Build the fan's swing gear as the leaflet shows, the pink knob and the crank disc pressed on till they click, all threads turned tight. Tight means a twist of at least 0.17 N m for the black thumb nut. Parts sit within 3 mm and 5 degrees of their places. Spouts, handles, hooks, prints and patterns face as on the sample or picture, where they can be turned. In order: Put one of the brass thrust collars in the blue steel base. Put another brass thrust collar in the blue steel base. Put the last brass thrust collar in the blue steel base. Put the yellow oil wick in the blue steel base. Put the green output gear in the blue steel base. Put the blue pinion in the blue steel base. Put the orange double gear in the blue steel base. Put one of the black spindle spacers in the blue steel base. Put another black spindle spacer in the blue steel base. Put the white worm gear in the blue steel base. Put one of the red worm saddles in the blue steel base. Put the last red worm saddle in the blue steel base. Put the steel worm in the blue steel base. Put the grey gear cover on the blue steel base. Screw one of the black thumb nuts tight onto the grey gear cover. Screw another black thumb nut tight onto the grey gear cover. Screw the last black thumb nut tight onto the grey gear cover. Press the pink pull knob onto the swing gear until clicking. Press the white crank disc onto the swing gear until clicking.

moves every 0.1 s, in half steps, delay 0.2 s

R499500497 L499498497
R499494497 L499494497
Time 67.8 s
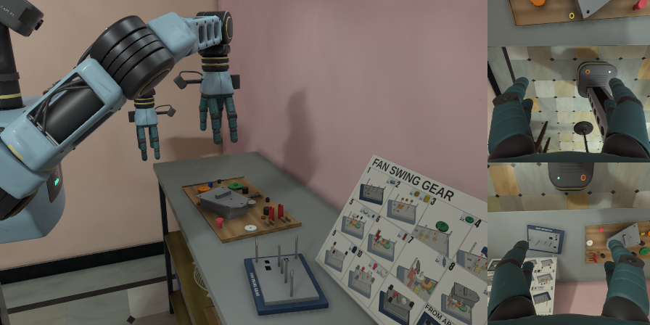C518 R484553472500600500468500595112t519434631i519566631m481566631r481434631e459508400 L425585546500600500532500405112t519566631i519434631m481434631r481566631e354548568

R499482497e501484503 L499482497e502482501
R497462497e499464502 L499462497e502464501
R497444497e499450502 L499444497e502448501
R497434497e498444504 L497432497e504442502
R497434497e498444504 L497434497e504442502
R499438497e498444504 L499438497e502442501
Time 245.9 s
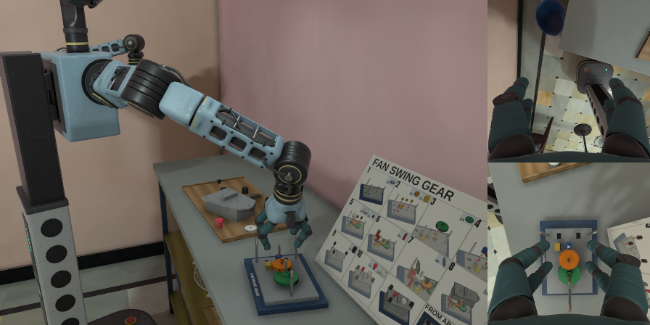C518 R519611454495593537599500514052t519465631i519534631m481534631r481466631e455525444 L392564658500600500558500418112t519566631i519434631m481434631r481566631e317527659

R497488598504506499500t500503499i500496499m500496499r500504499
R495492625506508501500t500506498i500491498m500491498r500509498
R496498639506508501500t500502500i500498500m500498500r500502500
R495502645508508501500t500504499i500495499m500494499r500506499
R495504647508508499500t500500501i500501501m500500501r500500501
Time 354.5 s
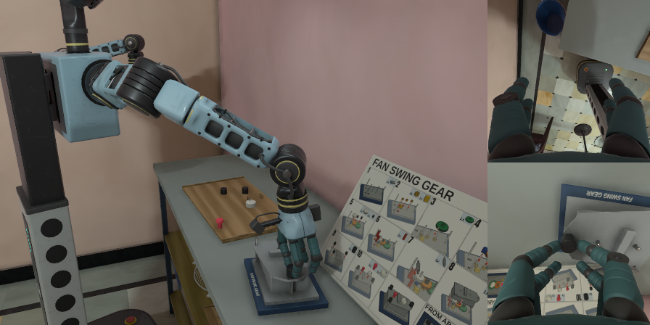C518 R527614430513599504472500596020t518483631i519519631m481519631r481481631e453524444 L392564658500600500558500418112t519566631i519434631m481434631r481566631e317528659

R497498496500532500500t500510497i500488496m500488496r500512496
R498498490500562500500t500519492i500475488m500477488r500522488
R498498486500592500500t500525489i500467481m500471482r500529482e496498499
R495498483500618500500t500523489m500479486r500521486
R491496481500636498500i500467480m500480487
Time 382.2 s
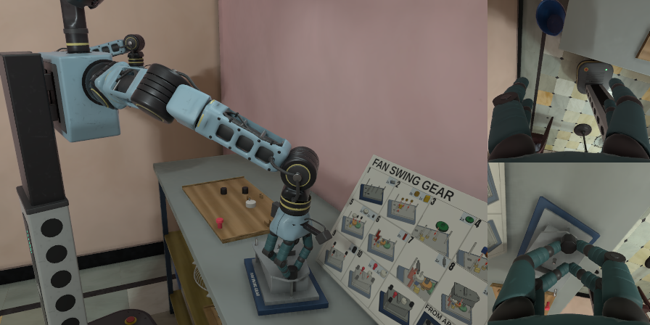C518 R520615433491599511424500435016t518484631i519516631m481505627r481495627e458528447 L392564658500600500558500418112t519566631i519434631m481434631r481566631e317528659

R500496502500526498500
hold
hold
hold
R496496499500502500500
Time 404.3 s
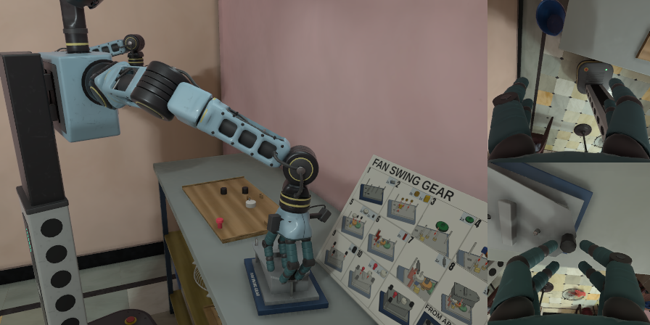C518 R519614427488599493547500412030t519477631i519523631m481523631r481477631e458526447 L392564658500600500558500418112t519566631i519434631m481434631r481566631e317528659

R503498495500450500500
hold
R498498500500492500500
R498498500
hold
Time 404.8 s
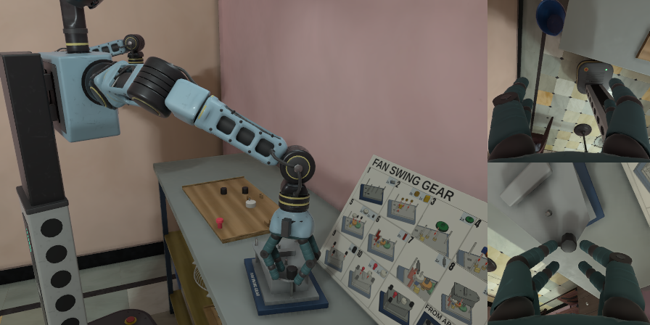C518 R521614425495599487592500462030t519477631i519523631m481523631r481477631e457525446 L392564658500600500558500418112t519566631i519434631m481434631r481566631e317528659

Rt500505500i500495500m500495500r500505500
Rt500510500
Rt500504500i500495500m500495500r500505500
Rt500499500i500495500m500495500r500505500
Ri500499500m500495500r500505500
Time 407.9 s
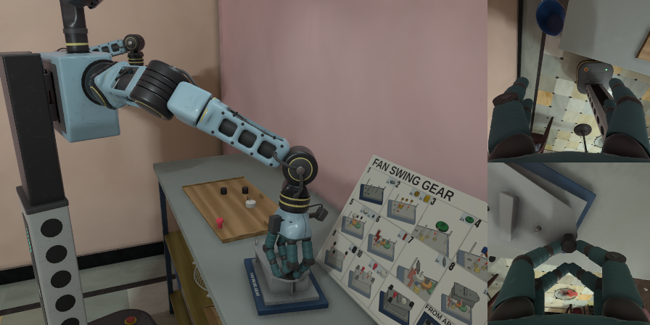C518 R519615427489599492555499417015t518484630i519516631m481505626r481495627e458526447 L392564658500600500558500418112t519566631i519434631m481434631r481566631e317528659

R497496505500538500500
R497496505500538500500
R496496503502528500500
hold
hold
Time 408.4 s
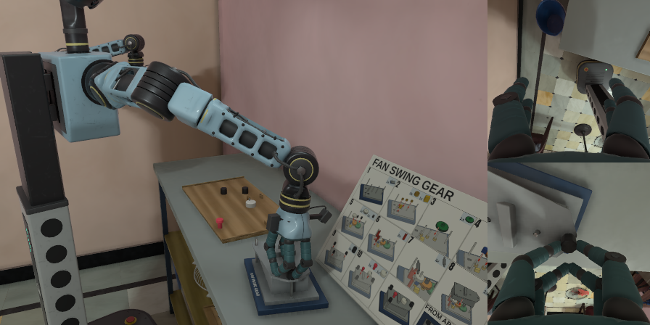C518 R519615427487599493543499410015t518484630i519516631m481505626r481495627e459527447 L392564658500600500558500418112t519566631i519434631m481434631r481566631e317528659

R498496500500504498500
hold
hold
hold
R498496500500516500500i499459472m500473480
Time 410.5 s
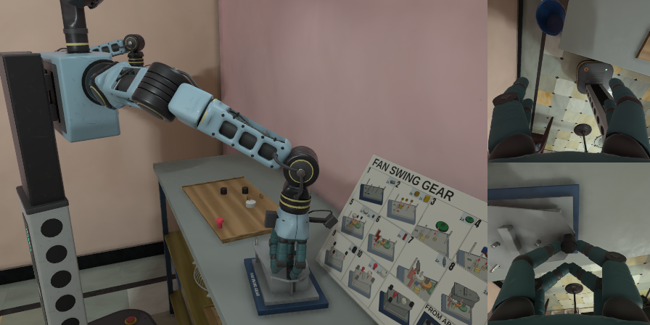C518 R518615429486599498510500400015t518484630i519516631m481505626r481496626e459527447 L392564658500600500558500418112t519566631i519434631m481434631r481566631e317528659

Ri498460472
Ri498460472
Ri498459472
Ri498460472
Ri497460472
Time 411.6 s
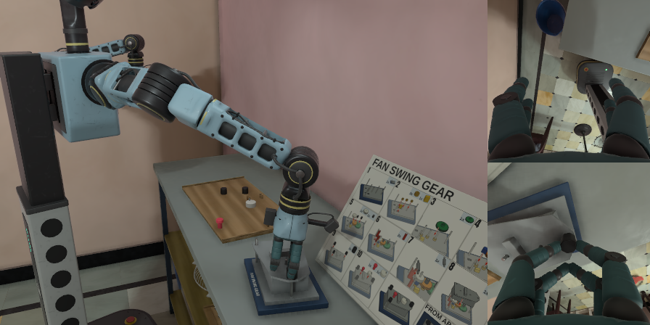C518 R518615430486599502485500401015t518484630i519516631m481505626r481496626e459527447 L392564658500600500558500418112t519566631i519434631m481434631r481566631e317528659

Ri497460472
R502496500t502527486i497460473r500527480
Ri497461473
Ri497461473m500473481
Ri497461473
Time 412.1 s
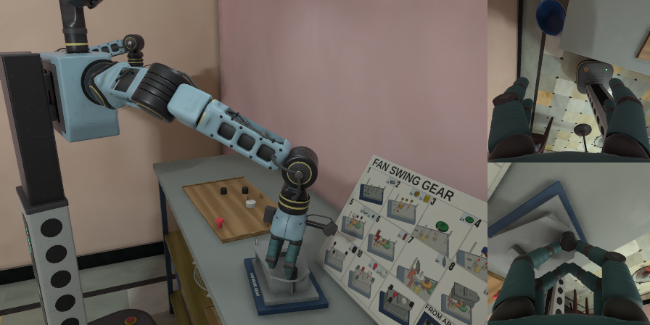C518 R518615431486599504468499405014t518485630i519515630m481505626r481495627e459528447 L391564658500600500558500418112t519566631i519434631m481434631r481566631e317528659

R504496499500508498500i496462474
R506496499500522498500i496462474r500527481
R506496501499532496500t501526486i496462474m500474481
R506496501499538496500i496462474r500526481
R506496501500534498500i496462474
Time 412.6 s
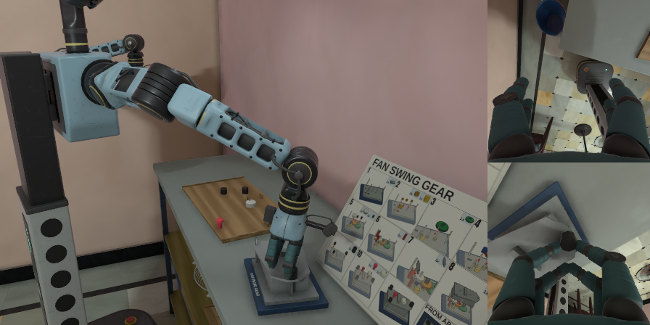C518 R518615431486599505463499407014t518485630i519515630m481505627r481495627e459528447 L391564658500600500558500418112t519566631i519434631m481434631r481566631e317528659

Rt502525487i496463475m500474482
R508496497i496463476m500475483r500525482
Ri496464477
Rt502523488i496465477m500476483r500524483
R509496494499502496500i495466478m500477484r500524484
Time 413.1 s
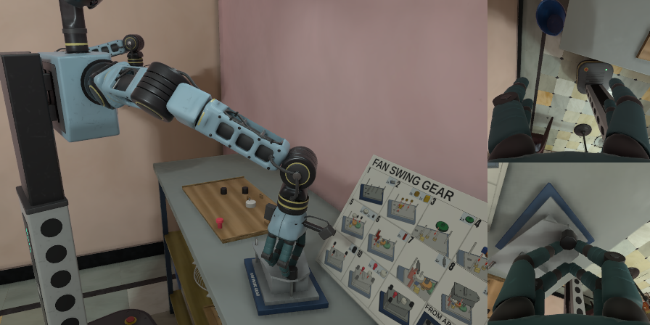C518 R518615432487599507448499415012t518486630i519514630m481505627r481495627e459527447 L391564658500600500558500418112t519566631i519434631m481434631r481566631e317528659

Rt502522489i495466479m500477485r500523485
Ri495467479
Ri495467479m500478485
Rt501517492i498474486m500483490r500517489
Rt500506498i498491496m500494497r500506497
Rt500499500i500501500m500501500r500499500
Rt501497500i500503500m500503500r500497500
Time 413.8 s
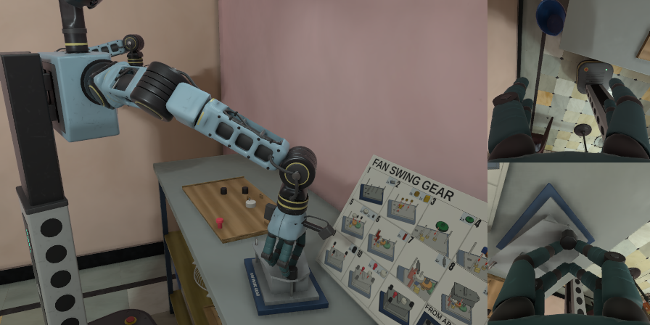C518 R518615432487599507448500415012t518486630i519514630m481505627r481495627e459527447 L391564658500600500558500418112t519566631i519434631m481434631r481566631e317528659

Rt501496500i500503500m500504500r500495500
Rt501494500i500505500m500510502r500489502
Rt501493500i500505500m500512503r500488503
Rt501497500i500503500m500511503r500489503
R496498501500502500500m500507502r500493502
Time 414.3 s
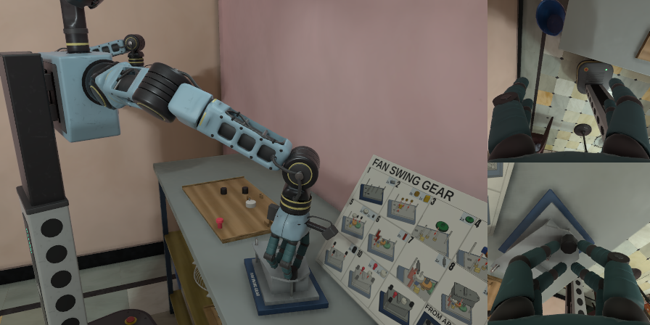C518 R519615431488599507447500415026t518479630i519521631m481513628r481487628e459527447 L392564658500600500558500418112t519566631i519434631m481434631r481566631e317528659

R498498500500514500500m500504501r500495501
R498498502500526500500t500501501m500503501
R501498504500532500500
R499496504500528500500
R498496502500520500500
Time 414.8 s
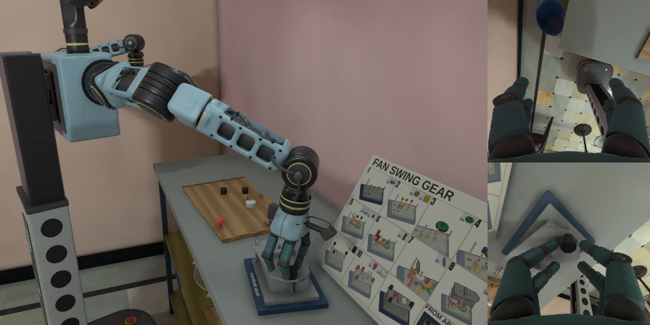C518 R519614432489599508442500418030t519477631i519523631m481522631r481478631e459527447 L392564658500600500558500418112t519566631i519434631m481434631r481566631e317528659

hold
R498498500
hold
hold
Rt500506500i500495500m500494500r500505500
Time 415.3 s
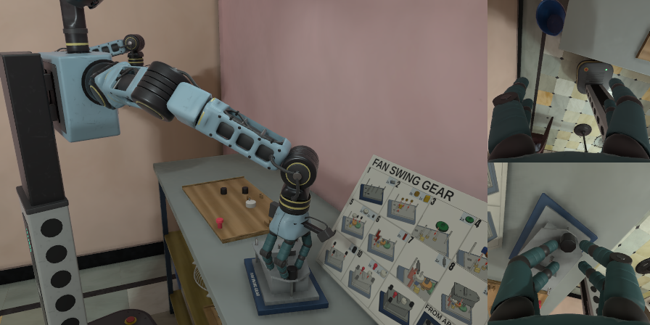C518 R519614432490599509432500427029t519477631i519523631m481523631r481477631e459527447 L392564658500600500558500418112t519566631i519434631m481434631r481566631e317528659

Ri500489500m500489500r500511500
Rt500506499m500493500
Rt500501499i500495500m500495500r500504500
Rt500503499i500498499
Rt500518493i500476488m500477489r500521490
Rt500531483i500458470m500460471r500539472
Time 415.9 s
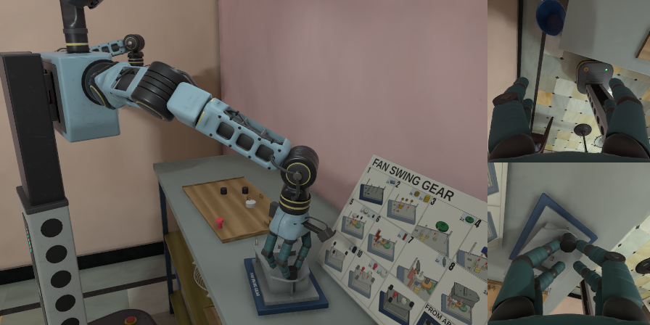C518 R519614432490599509432500427020t519481631i519517632m481514631r481486631e459527447 L392564658500600500558500418112t519566631i519434631m481434631r481566631e317528659

Rt500539473i500450453m500456456r500544457
R498496500500502498500t499536476i500451456m500463463r500538464
R500496500500516498500t499535478i500452458m500464466r500536466
R500498502500530498500t500534478
R503498504500542500500
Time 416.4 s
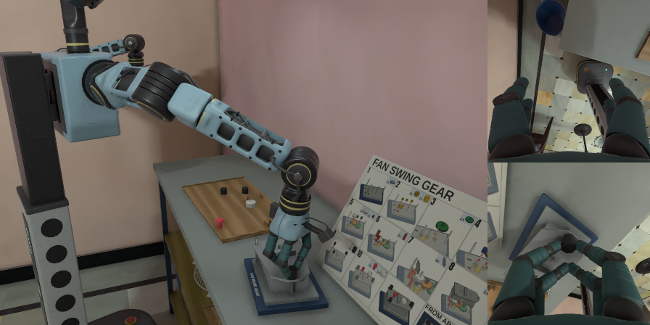C518 R520615432490599509432500427015t519484630i519516631m481504627r481495627e459527447 L392564658500600500558500418112t519566631i519434631m481434631r481566631e317528659

R503498504500546500500
R503498504500536500500
hold
hold
hold
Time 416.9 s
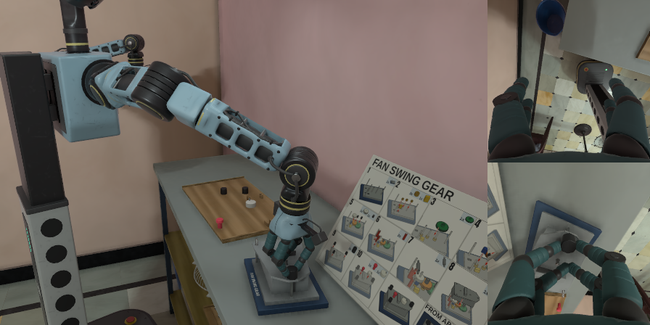C518 R520615433492599511417500445015t518484630i519516631m481504627r481495627e459527447 L391564658500600500558500418112t519566631i519434631m481434631r481566631e317528659

hold
R500498500500520498500
R500498502500536498500
R503498504500548500500
R505498503500550500500
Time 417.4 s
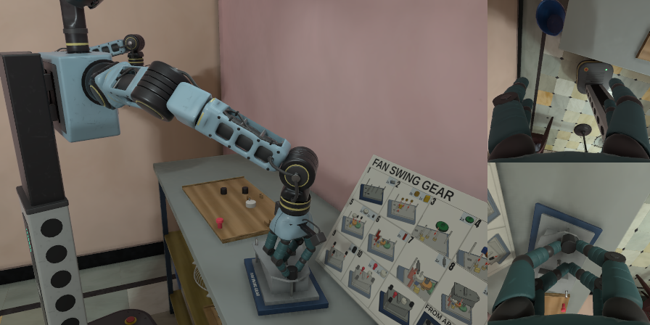C518 R521615433493599512414500449015t518484630i519516631m481504627r481495627e459527447 L392564658500600500558500418112t519566631i519434631m481434631r481566631e317528659

R502498502500538500500
hold
hold
hold
hold
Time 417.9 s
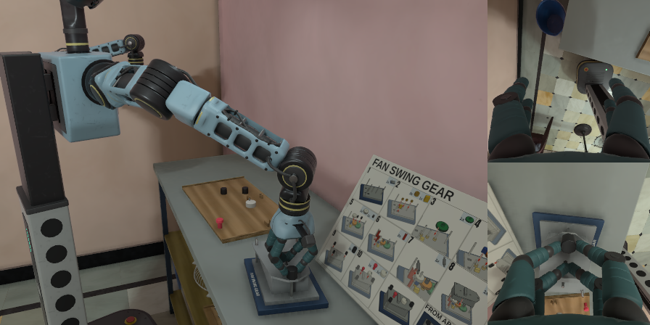C518 R522615434496599513403500474015t517484630i519515631m481504627r481495627e458526447 L392564658500600500558500418112t519566631i519434631m481434631r481566631e317528659

Rt501527486i499460472m500471477r500529477
Rt500510497i500484494m500489494r500511494
Rt500499500i500501500m500501500r500499500
Rt501497500i500503500m500503500r500497500
Rt501496500i500505500m500504500r500496500
Rt501493500i500507500m500512502r500489502
Rt501493500i500505500m500514503r500487503
R498498500t501498500m500512503r500489503
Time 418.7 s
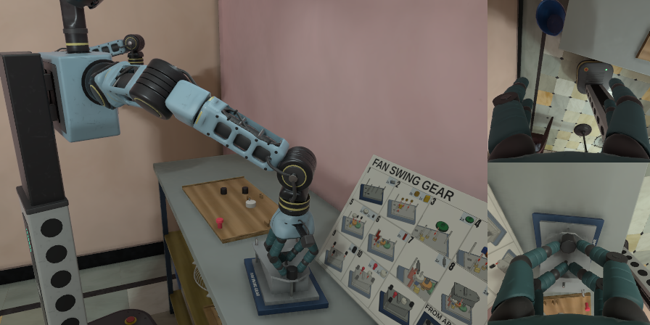C518 R522615434496599513403500475022t518480631i519519631m481508628r481492628e458526447 L392564658500600500558500418112t519566631i519434631m481434631r481566631e317528659

Rm500508502r500493502
Rr500496501
hold
Rr500498500
Rm500501500
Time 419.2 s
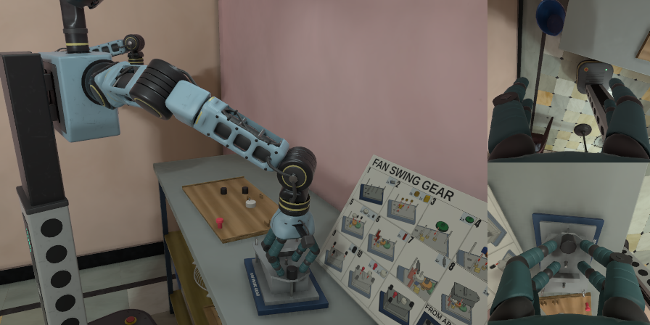C518 R522615434496599513403500476031t519476631i519524631m481522631r481479631e458526447 L392564658500600500558500418112t519566631i519434631m481434631r481566631e317528659

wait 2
R498482500
R497466505500498500500e486486492
R492456524500482500500
R484458549500464498500
R474474584500438500500
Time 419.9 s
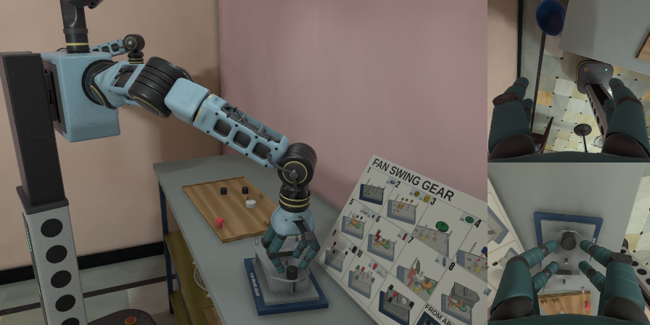C518 R522612434496599513403500475031t519476631i519524631m481523631r481477631e458525447 L392564658500600500558500418112t519566631i519434631m481434631r481566631e317528659

R467490611500418500500
R464500630500404500500
R463506636500398500500
R463508638500394500500
R465508638502394500500
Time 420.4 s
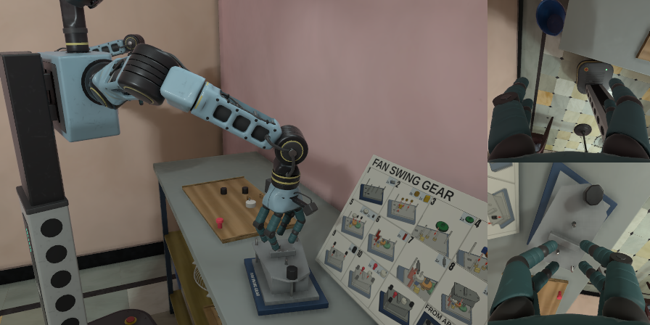C518 R517609452491599509426499433031t519476631i519524631m481523631r481477631e454518445 L392564658500600500558500418112t519566631i519434631m481434631r481566631e317527659

R467508636502394500500
R469508633502396500500
R471510633502396498500
R475510634502396498500
R477512634502396498500
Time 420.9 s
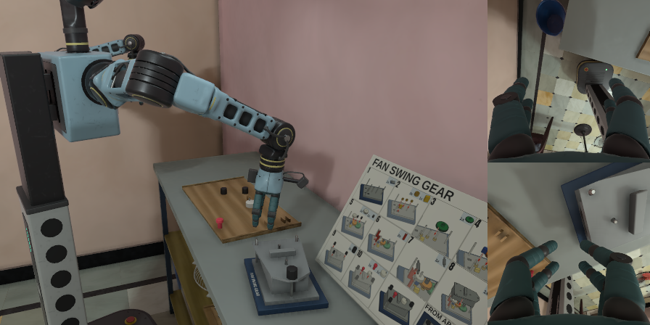C518 R510610479488599500490499401031t519476631i519524631m481523631r481477631e456521446 L391564658500600500558500418112t519566631i519434631m481434631r481566631e317527659

R479512636502396500500
R481512635502396500500
R483510635502396500500
R485512637502396498500
R486512639502396498500
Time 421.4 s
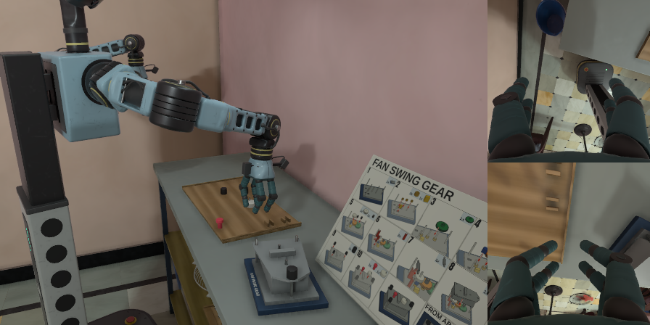C518 R506613506491599493558500419031t519476631i519524631m481523631r481477631e464535452 L392564658500600500558500418112t519566631i519434631m481434631r481566631e317527659

R488514640502396500500
R488514642502396500500
R489514644502396500500
R489514648504396499500e534546616
R490516650504394499500
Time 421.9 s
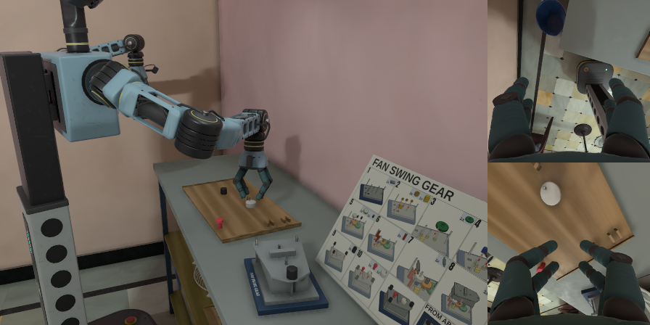C518 R504616531496599489596500471031t519476631i519524631m481523631r481477631e473553468 L391564658500600500558500418112t519566631i519434631m481434631r481566631e317527659

R490520650504396499500
R489522646502398500500
R488526638502406500500
R489528612502424500500
R491526579502446500500
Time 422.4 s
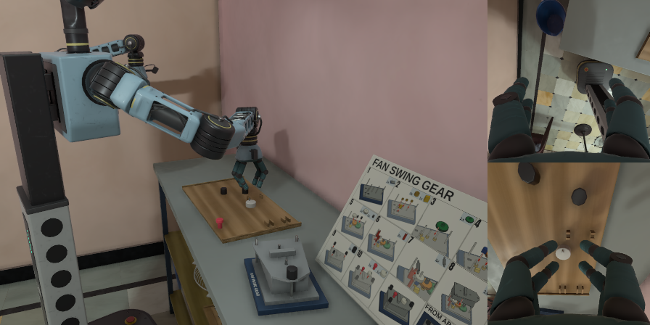C518 R503620561503600491591501541031t519476631i519524631m481523631r481477631e479561493 L391564658500600500558500418112t519566631i519434631m481434631r481566631e317528659

R495520543502468500500
hold
hold
hold
hold
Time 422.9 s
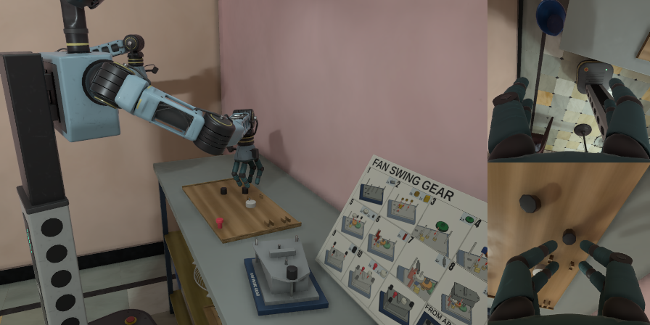C518 R501624577506600493569501572031t519476631i519524631m481523631r481477631e478563507 L391564658500600500558500418112t519566631i519434631m481434631r481566631e317528659

hold
hold
hold
R501500496
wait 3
R499508496502502500500
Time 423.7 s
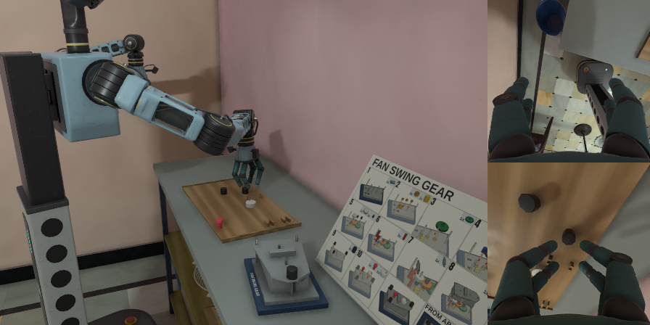C518 R502624577506600493569501572031t519476631i519524631m481523631r481477631e478563507 L391564658500600500558500418112t519566631i519434631m481434631r481566631e317528659

R499518496
R499526496
R500528498
R498524498
R498516498
hold
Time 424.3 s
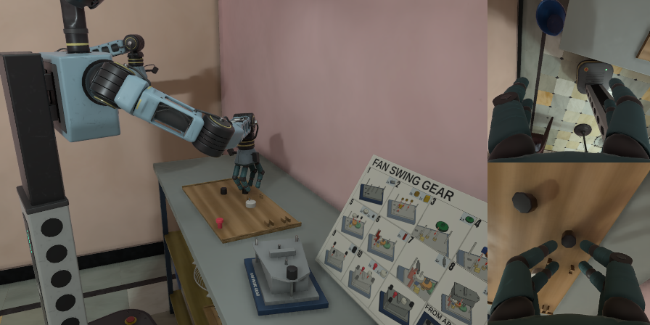C518 R502627577506600494570500572031t519476631i519524631m481523631r481477631e478564507 L391564658500600500558500418112t519566631i519434631m481434631r481566631e317528659

hold
R500500498
R500500498
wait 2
Rt500510500i500490500m500495500r500510500
hold
